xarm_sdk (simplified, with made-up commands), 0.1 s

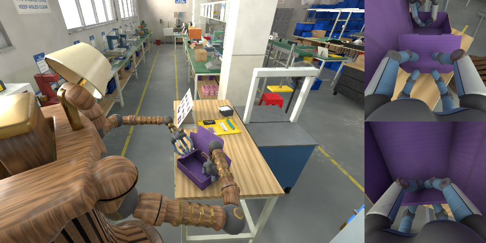R 674 -115 38, 1 -3 -100, 73 -69 3, 7, tips 0 -13 176, 12 -3 176, -3 13 176, -14 3 177. L 642 149 101, 9 -80 -60, -66 -50 57, 54, tips 0 37 179, 36 0 178, 0 -37 179, -37 0 179. Base. Camera 65 -664 1019, 46 70 -54, 83 -55 0
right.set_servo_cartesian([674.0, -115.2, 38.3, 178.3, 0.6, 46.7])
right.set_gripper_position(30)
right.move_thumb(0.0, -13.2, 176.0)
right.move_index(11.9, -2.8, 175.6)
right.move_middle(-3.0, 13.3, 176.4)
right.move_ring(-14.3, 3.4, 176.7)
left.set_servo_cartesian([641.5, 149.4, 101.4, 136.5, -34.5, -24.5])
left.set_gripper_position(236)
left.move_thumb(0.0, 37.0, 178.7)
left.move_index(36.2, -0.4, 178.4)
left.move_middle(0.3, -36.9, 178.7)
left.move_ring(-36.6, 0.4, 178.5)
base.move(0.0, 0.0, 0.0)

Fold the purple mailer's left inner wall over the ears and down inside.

right.set_servo_cartesian([673.9, -114.7, 36.6, 178.1, 0.8, 46.5])
right.set_gripper_position(0)
right.move_thumb(-5.0, 10.8, 160.0)
right.move_index(-22.2, 19.2, 146.6)
right.move_middle(10.0, -27.7, 140.4)
right.move_ring(21.7, -19.7, 145.7)
left.set_servo_cartesian([642.2, 144.8, 98.6, 145.6, -29.3, -29.3])
left.set_gripper_position(241)
left.move_thumb(0.0, 38.1, 179.2)
left.move_index(37.2, 0.4, 179.4)
left.move_middle(0.3, -36.9, 178.5)
